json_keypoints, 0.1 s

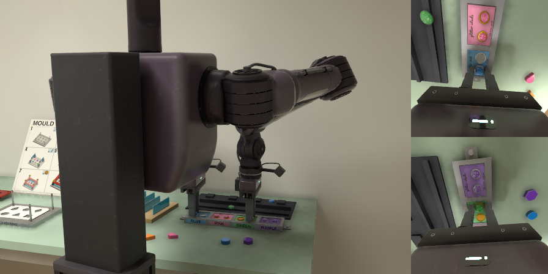R 438 -102 33, 0 0 -100, -99 -17 0, 25. L 408 74 33, 0 1 -100, -99 -17 0, 25. Base. Camera -723 -515 497, 89 43 -18, 43 -90 -1
{"right": {"points": [438.3, -101.8, 152.5, 460.5, -97.9, 32.5, 416.4, -105.3, 32.5]}, "left": {"points": [407.7, 73.3, 152.6, 385.6, 70.2, 32.6, 429.8, 77.7, 32.7]}, "base": [0.0, 0.0, 0.000]}

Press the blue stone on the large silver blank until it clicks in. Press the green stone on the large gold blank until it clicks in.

{"right": {"points": [438.0, -102.0, 160.8, 464.9, -97.3, 40.8, 411.3, -106.2, 40.7]}, "left": {"points": [407.5, 73.0, 161.0, 397.5, 72.0, 41.0, 417.2, 75.4, 41.0]}}
